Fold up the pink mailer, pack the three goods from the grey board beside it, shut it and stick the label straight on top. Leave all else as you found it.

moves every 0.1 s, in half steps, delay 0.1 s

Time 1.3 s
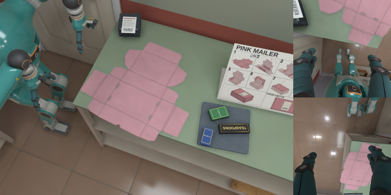C564 R392745378502600500521500598126t500425646i512574647m488574647e349713321 L424749451501600500479500402126t500575645i512426647m488426647e426716523

R500456500498500499500e501460503 L500454500e491460499
R498456499e499460504 L499458502e491460499
R500458500e496462502 L500460500501500498500e488460499
R500462500e496464502 L500462500e488460499
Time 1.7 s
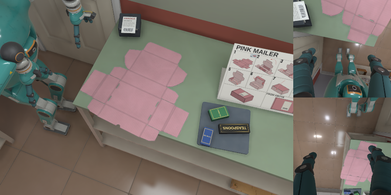C564 R392735378503600499521500598126t500425646i512574647m488574647e348705322 L424739451502600500479500402126t500575645i512426647m488426647e424707522

R500462500e495464504 L500460500e486460500
R500464500e497468505 L500464500e486464500
R501474498e498476503 L500476500499500502500e486474500
R503484499501500503500e498480503 L503486499e484478502
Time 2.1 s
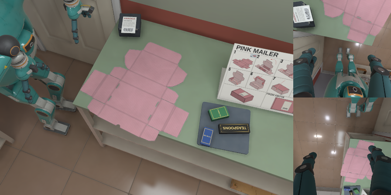C564 R392727378502600499521500598126t500425646i512574647m488574647e348697323 L424731451502600500479501402126t500575645i512426647m488426647e421698522

R504498498e503498502 L503500499501500503500e491492499
R503506499501500503500 L503508499e501506498
L503504499
hold
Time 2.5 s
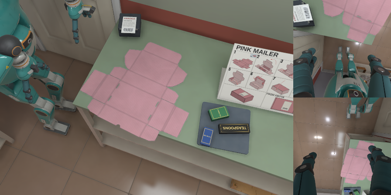C564 R392727378500600500520500598126t500425646i512574647m488574647e348696323 L425732451499600500479500402126t500575645i512426647m488426647e419697522

hold
hold
R500500500
B500498502
